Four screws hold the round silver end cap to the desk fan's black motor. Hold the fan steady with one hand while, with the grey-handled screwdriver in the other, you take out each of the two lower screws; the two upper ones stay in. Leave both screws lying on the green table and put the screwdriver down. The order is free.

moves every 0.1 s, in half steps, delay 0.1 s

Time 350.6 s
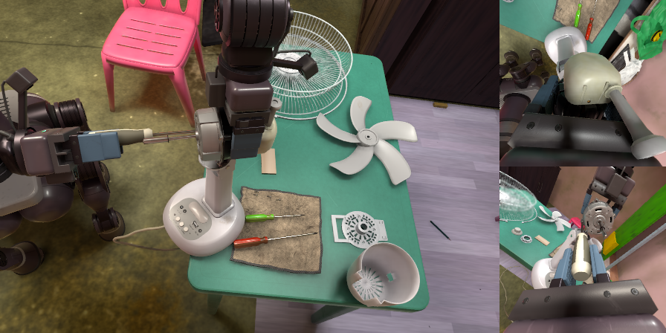C559 R464606320597504523517421441025e343591269 L508601322498597477523478405074e488531413

R507490497378496469500e542400492
R508490499378496469500e546396503
R509490501378496469500e550396512
R508490503378496469500e553396526
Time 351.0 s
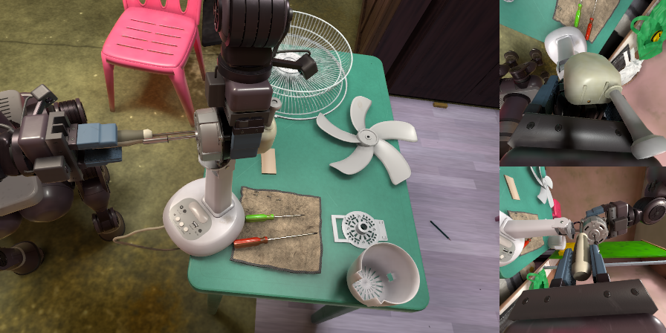C559 R464605319597504523499403523025e351571266 L508601322498597477523478405074e488531412

R507492506380496468500e553400537
R507492506382496469500e553408548
R507494508393496474500e548424550
R507496508411498477500e538442547
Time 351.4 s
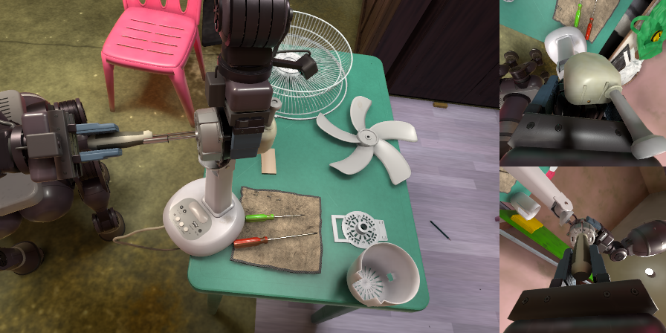C559 R464605320597504523481455587025e361550272 L508601322498597477523478405074e488531413

R500498504447498485500 L492494497500498506500
R491498499487500494500 L495494498
R491496493542500509500
R493498488587502519500e459556452 L497496499500500504500
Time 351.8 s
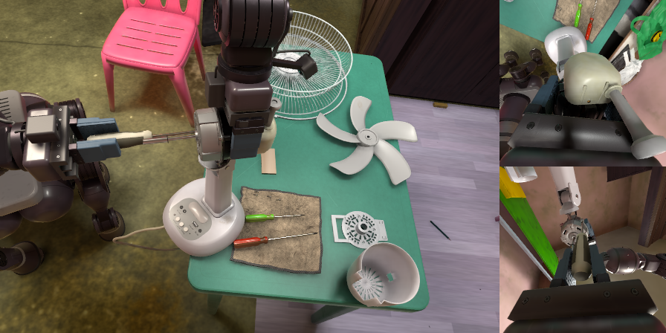C559 R463604321597503523477495597025e365542277 L508601322498597477524478405074e488531412

R497500488609504525500e452576450
R500502494614504526500e453588458
R500502496616504527500
R499502496615504525500e453598478
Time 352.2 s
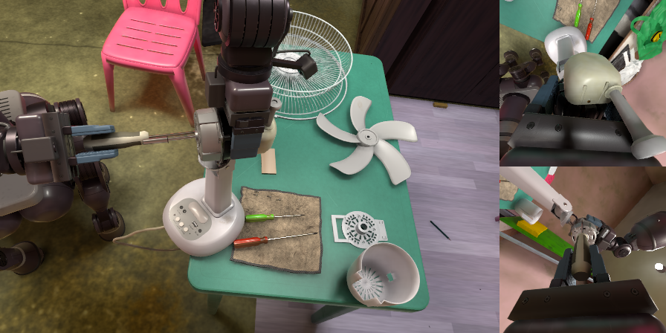C559 R463604319597504523486430570025e356556268 L508601322498597477524478405074e488531412

R499504496615504525500
R498504501614504526500
R498506501614504528500e462596508
R499504503614506526500
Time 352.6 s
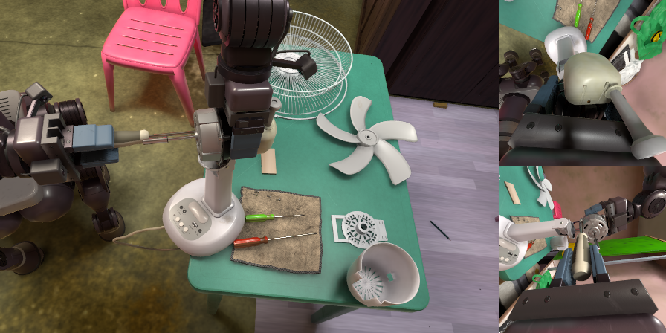C559 R463605318597504523505400495025e347578265 L508601322498597477524478405074e488531412

R498504505614506526500
R498504507615504525500
R498504505615504525500e481564527
R498504505614504526500
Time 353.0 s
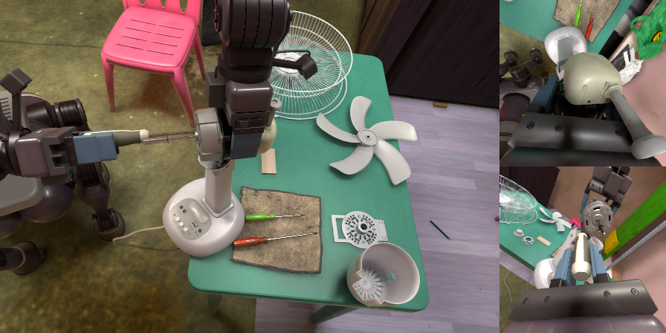C559 R463606319597504523520439423025e341595270 L508601321498597477524478405074e488531412

R498500507614504526500
R497500508614504526500
R497498508614504526500
R498498505608504524500
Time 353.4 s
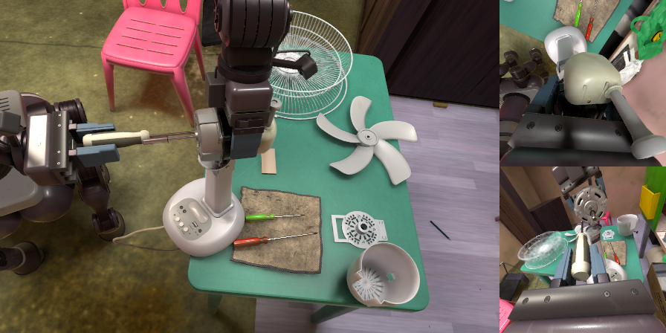C559 R463606320597504523522520404025e338606276 L508601321498597477524478405074e488531412

R499496503583504519500
R499498503553502513500
R498498501526500505500
R500500500509500501500
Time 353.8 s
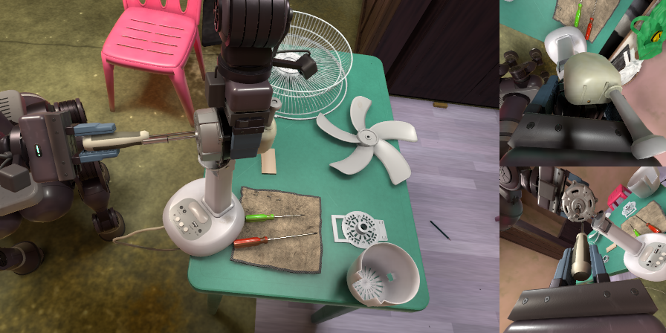C559 R462606321597504523513574434025e336612281 L508601321498597477524478405074e488531412

hold
hold
R503500501
R507500502 L496496500
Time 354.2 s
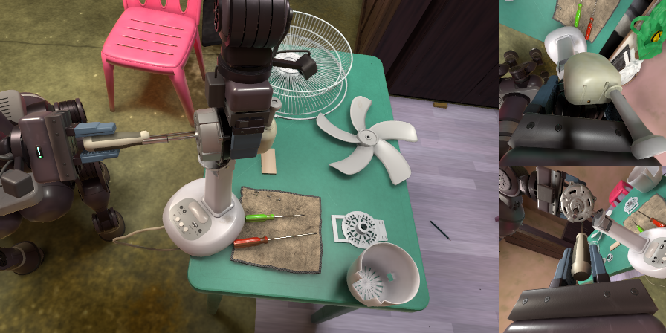C559 R463606321597504524512576437025e336613281 L508601321498597477524478405074e488531412

R510500504 L493496498500500506500
R510498504497500499500 L492496497498498507500
R508498503479500495500
R507500502455498490500 L488494496
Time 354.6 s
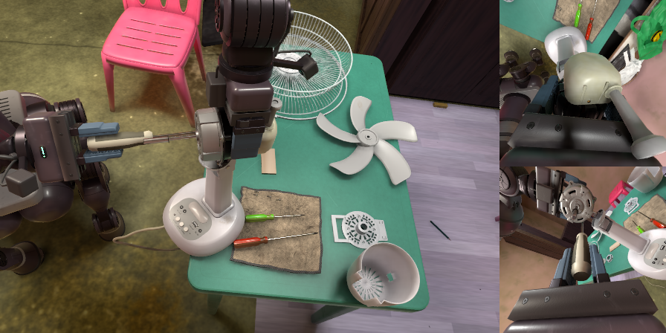C559 R464606321597504523512576436025e337613282 L508601322498597477524478405074e488531412

R508500499429496483500e513470480
R508500499408496479500e516462474
R509498496391496475500e519454471
R509498496383496471500e520452475
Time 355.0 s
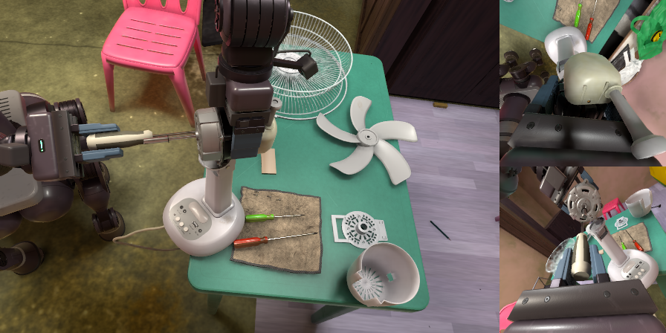C559 R464606321597504523520538410025e338608278 L508601322498597477524478405074e488531413

R509496496379496473500e521446472
R509494496379496471500e525442475
R509494496379496471500e525436477
R509492496379496471500e530426477
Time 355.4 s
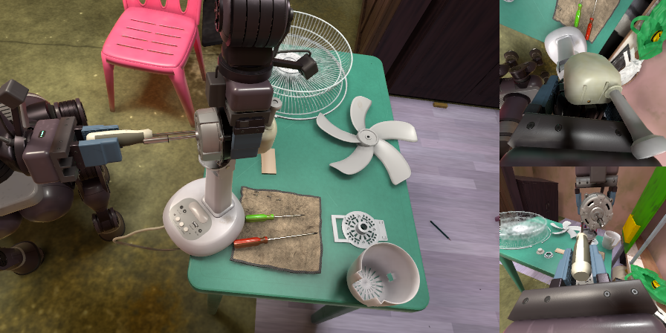C559 R464606320597504523522454414025e341598271 L508601322498597477524478405074e488531412

R507490497379496471500e535416480
R507490497379496471500e539408484
R508490499379496471500e545398493
R508490499378496469500e549396504
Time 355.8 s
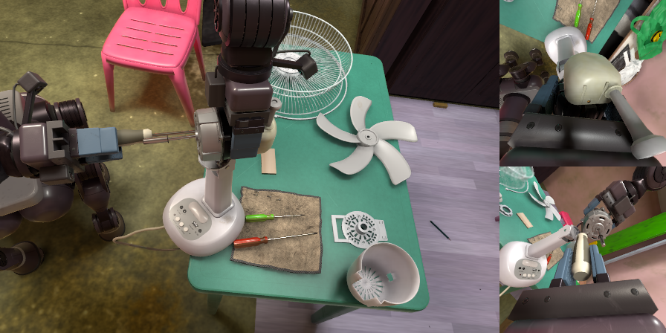C559 R464606319597504523509402480025e346581266 L508601322498597477524478405074e488531412

R509490501378496469500e552394516
R507490502378496469500e553396526
R509492505380498470500e554402539
R507494508382498469500e553412548
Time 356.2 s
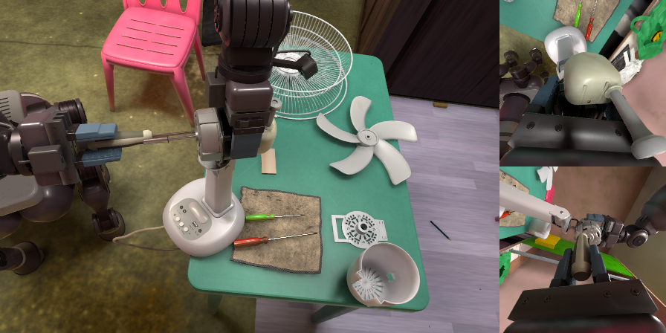C559 R464605319597504524488422561025e356559268 L508601322498597477524478405074e488531412

R507494508393496474500e549424552
R507496506411496477500e541442548
R499498503447498487500 L492494497500498506500
R491498499487500494500 L495494498
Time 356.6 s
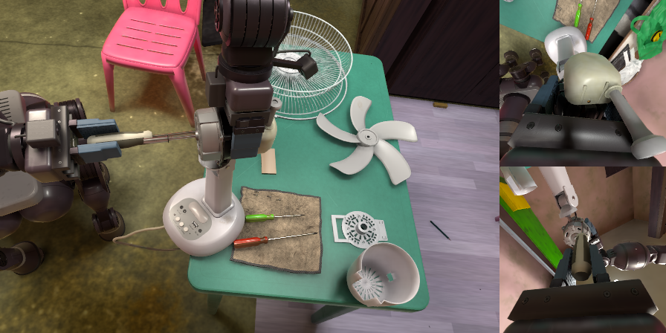C559 R464604320597504524477487597025e365543277 L508601322498597477524478405074e488531413

R491498493542500509500 L497496499500500504500
R496498489587502519500e459556452 L497496499
R497500488609504525500e455576451
R499500492614504526500e453584458
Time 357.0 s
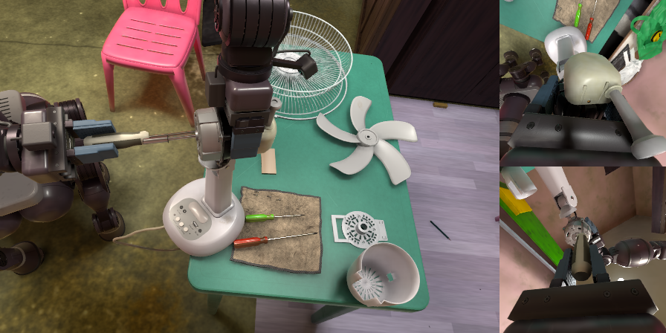C559 R463604320597503524479465591025e361547273 L508601322498597477524478405074e488531413

R498502494615504525500e452594465
R499504496615504525500
R499504498614504528500
R500504500614504528500e459600499
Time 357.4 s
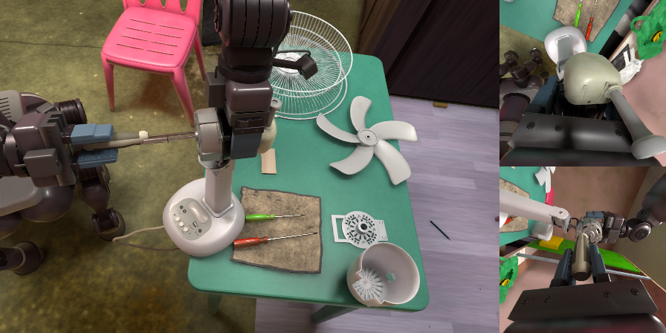C559 R463605318597503523494407535025e351566265 L508601321498597477524478405074e488531412

R499504503615504525500
R497506503615504525500e466594518
R497506503614504526500
R500504504614504526500
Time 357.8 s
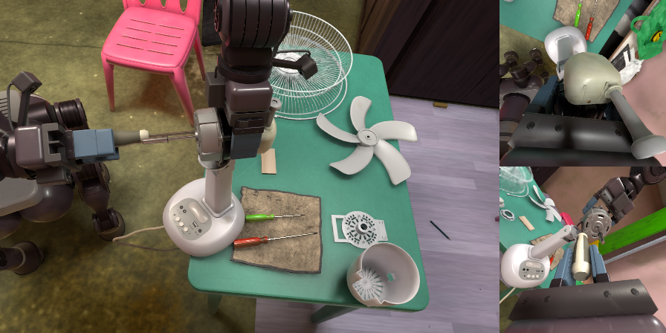C559 R463606319597503523514412455025e343587267 L508601321498597477524478405074e488531412

R498504507614504526500
R497502508614504526500
R497500508614504526500
R498500507614504526500e489544526
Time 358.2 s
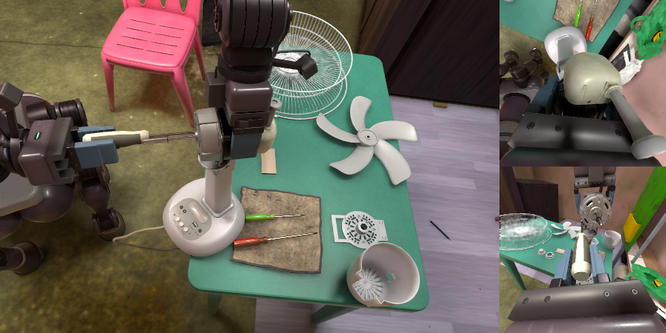C559 R463606319597504523523477406025e339601273 L508601321498597477524478405074e488531412

R498498507614504526500
R498498505609504525500
R497498503583504519500
R499498503554502511500
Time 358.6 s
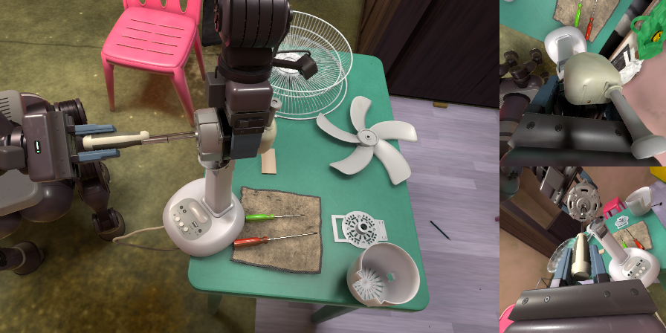C559 R462606321597504523517557420025e337610278 L508601321498597477524478405074e488531412

R500498500526500505500
R499498498
R497500499500500500500
R498500501
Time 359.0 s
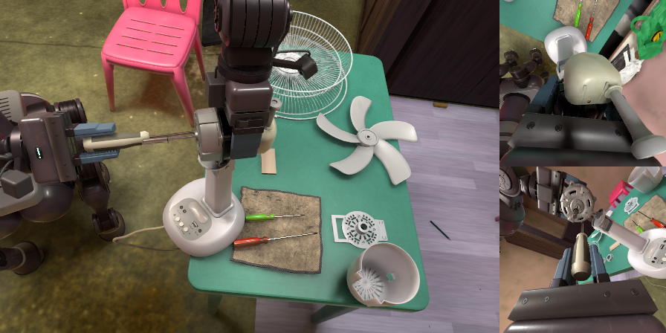C559 R463606321597503524513576437025e336613281 L508601321498597477524478405074e488531412

hold
R504498500
R510500503
R510498504500500500500 L493496498500498506500
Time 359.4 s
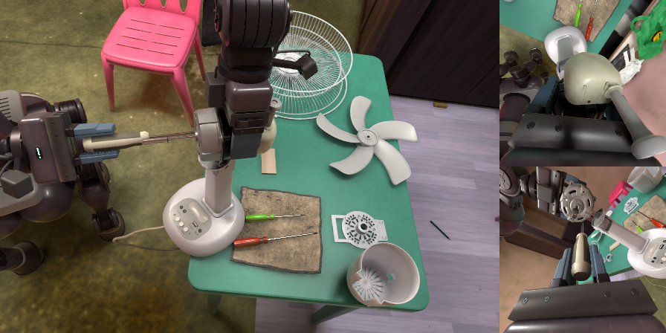C559 R463606321597503524513576437025e336613281 L508601321498597477524478405074e488531412

R509498505496500500500 L491496499
R508498503479500495500
R507500502455498490500 L488494496
R508500499429496483500
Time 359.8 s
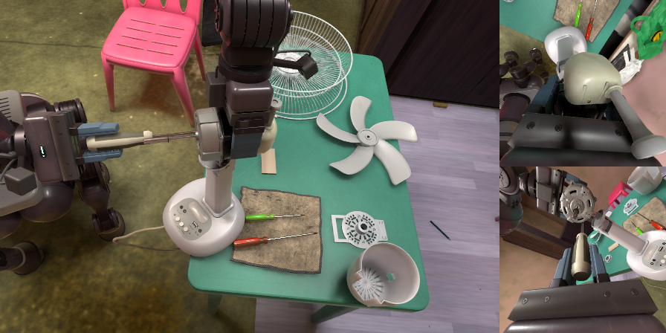C559 R464606321597504523513572432025e337612281 L508601322498597477523478405074e488531413

R508500499408496479500
R508500499393496476500e519452473
R510498498384496473500
R509496496379496473500
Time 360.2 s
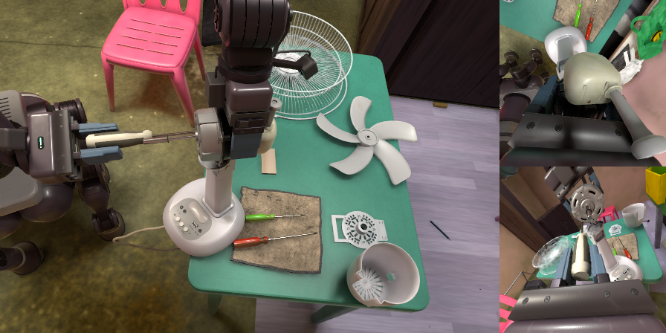C559 R464607321597504523522519404025e339606276 L508601322498597477523478405074e488531412

R509494496377496472500
R509494496377496472500e528428474
R509492496379496471500e533418474
R509492496379496471500
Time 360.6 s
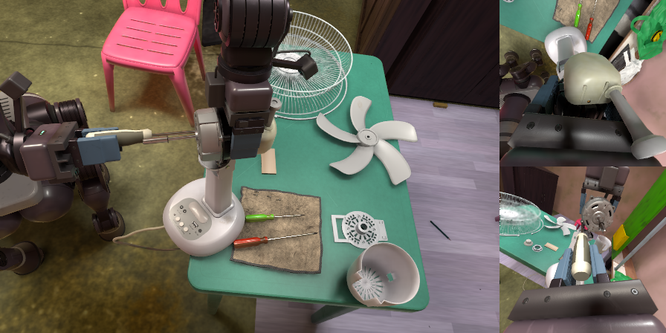C559 R464606320597504523520436426025e342594270 L508601321498597477523478405074e488531412

R507490497379496471500
R508490499379496471500e545394495
R508490499379496471500e550388506
R509490501379496471500e552392518
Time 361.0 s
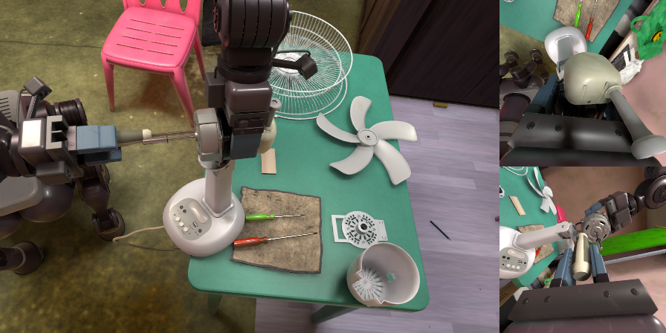C559 R464605319597504523504400502025e349574266 L508601321498597477523478405074e488531412

R508492503378496469500e555398530
R509492505378496469500e556402542
R509494507380496470500e555410551
R507494508393498474500e550426555
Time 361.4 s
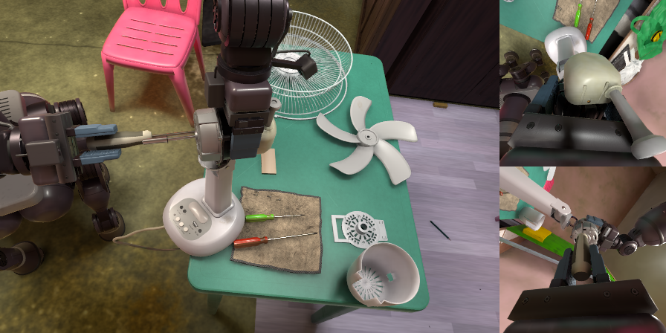C559 R464605319597504524484437576025e359553270 L508601321498597477523478405074e488531412

R506498509413498476500e534456542
R499498503447498487500e510484513 L493496498
R492498497488498496500 L496496500500498506500
R491498493542500509500 L497496499
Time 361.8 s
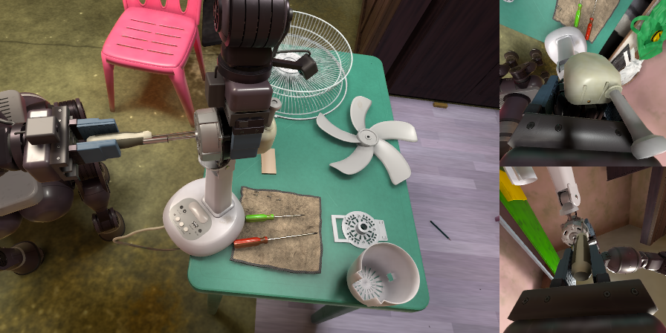C559 R463605321597504523477495597025e365542277 L508601322498597477524478405074e488531412

R494500490587504519500
R498500490609504525500
R499500492614504526500e450592462 L496494500500500504500
R500502494615504525500e455592473 L496496500
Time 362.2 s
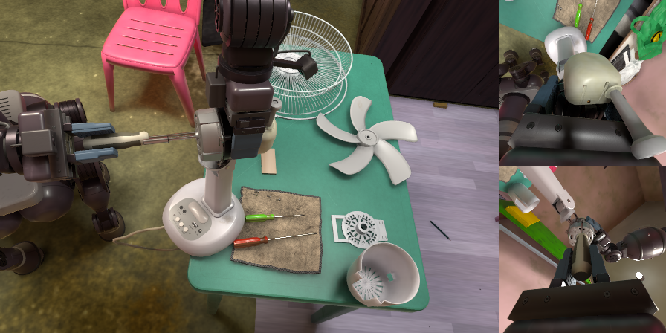C559 R463604319597504523482446582025e357554269 L508601321498597477524478405074e488531412

R499504498615506525500
R497504499614504528500
R497504499614504526500
R498504501615504525500e464596512
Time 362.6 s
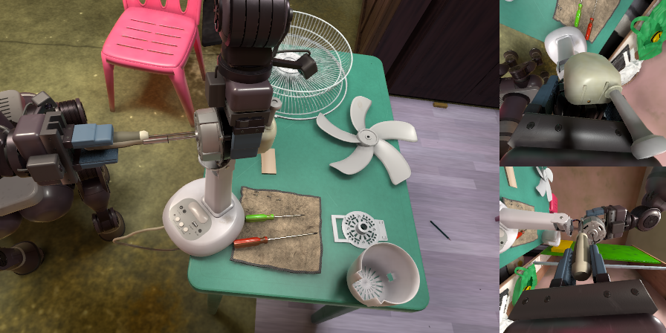C559 R463605318597504523500401516025e348574265 L508601322498597477524478405074e488531412

R498506505615506525500
R500504504614506526500
R498504505614504526500
R498502505614504526500
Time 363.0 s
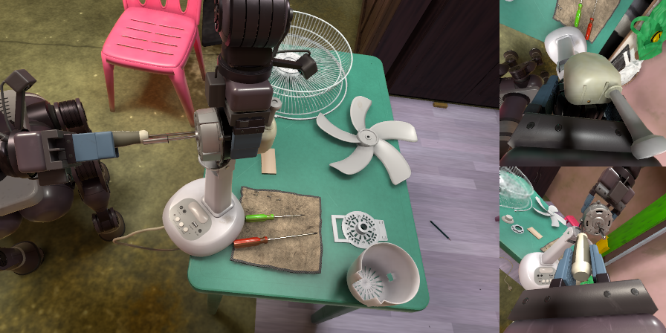C559 R463606319597504522517424438025e341593268 L508601322498597477524478405074e488531412

R498502507614504526500
R498502507614504526500e488546529
R498500505614504526500
R498498505614504526500
